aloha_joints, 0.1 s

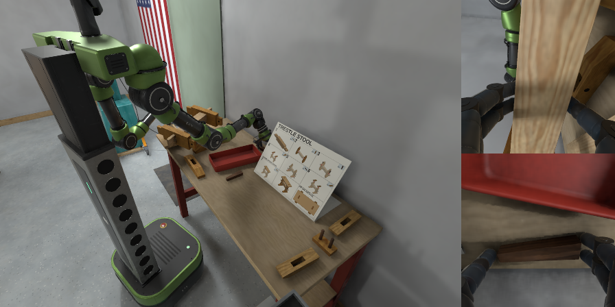R joints 4 35 60 -41 -89 -79, 705 -336 19, 21 -4 -98, 19 98 0, 105, tips 0 -62 146, 12 60 146, -12 60 147. L joints 15 0 109 48 -104 -80, 487 102 144, 19 -98 -7, 1 8 -100, 50, tips 0 36 145, 12 -30 146, -12 -31 146. Torso joints 592. Base. Camera -333 -956 833, 61 54 -57, 65 -76 -2
[0.255, -0.004, 1.900, 0.833, -1.822, -1.400, 0.39, 0.000, 0.036, 0.145, 0.012, -0.030, 0.146, -0.012, -0.031, 0.146, 0.062, 0.606, 1.050, -0.721, -1.554, -1.386, 0.83, 0.000, -0.062, 0.146, 0.012, 0.060, 0.146, -0.012, 0.060, 0.147, 0.592, 0.000, 0.000, 0.000]

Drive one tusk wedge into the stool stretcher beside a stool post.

[0.256, -0.004, 1.903, 0.838, -1.825, -1.397, 0.28, 0.000, 0.004, 0.135, 0.012, -0.013, 0.141, -0.012, -0.011, 0.140, 0.062, 0.605, 1.052, -0.721, -1.554, -1.386, 0.76, 0.000, -0.057, 0.145, 0.012, 0.053, 0.146, -0.012, 0.054, 0.147, 0.592, 0.000, 0.000, 0.000]
